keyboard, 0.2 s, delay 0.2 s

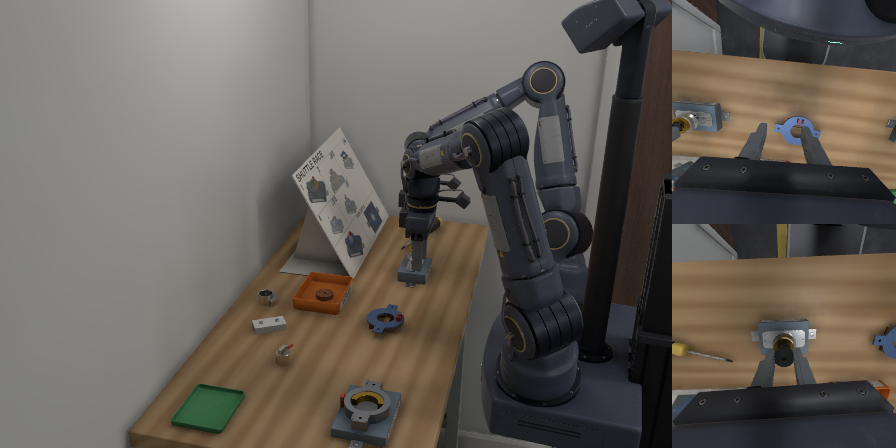R 195 780 1714, 1 100 -1, -22 0 -97, 25. L 179 738 1497, 0 100 0, -27 0 -96, 48. Base. Camera 1737, 0 40 92, 100 0 0

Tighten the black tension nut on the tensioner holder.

R> e22 x10
